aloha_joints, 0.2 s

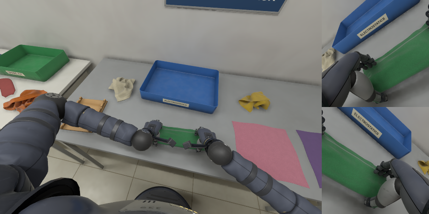R joints 14 39 -54 126 1 -77 64, 409 -120 27, 5 7 -100, 100 2 5, 69, tips 15 7 125, 21 89 126, 4 92 125, -12 94 122, -28 95 107. L joints 64 36 -110 124 10 -79 106, 410 79 28, 5 -6 -100, -100 3 -5, 80, tips 15 0 125, 21 -94 126, 4 -95 125, -13 -96 122, -28 -96 106. Torso joints 787. Base. Head 10 52. Camera 124 13 641, 60 11 -79, 17 -98 0
[1.111, 0.636, -1.918, 2.163, 0.178, -1.376, 1.846, 0.83, 0.015, 0.000, 0.125, 0.021, -0.094, 0.126, 0.004, -0.095, 0.125, -0.013, -0.096, 0.122, -0.028, -0.096, 0.106, 0.242, 0.678, -0.938, 2.203, 0.013, -1.349, 1.109, 0.72, 0.015, 0.007, 0.125, 0.021, 0.089, 0.126, 0.004, 0.092, 0.125, -0.012, 0.094, 0.122, -0.028, 0.095, 0.107, 0.787, 0.000, 0.000, 0.000, 0.175, 0.909]

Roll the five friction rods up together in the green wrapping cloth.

[1.112, 0.628, -1.940, 2.142, 0.165, -1.360, 1.863, 0.86, 0.015, 0.002, 0.124, 0.021, -0.095, 0.126, 0.004, -0.095, 0.125, -0.013, -0.097, 0.122, -0.028, -0.095, 0.107, 0.234, 0.676, -0.943, 2.185, 0.001, -1.329, 1.113, 0.81, 0.015, 0.000, 0.124, 0.021, 0.093, 0.125, 0.004, 0.093, 0.125, -0.012, 0.094, 0.122, -0.028, 0.096, 0.107, 0.787, 0.000, 0.000, 0.000, 0.177, 0.909]
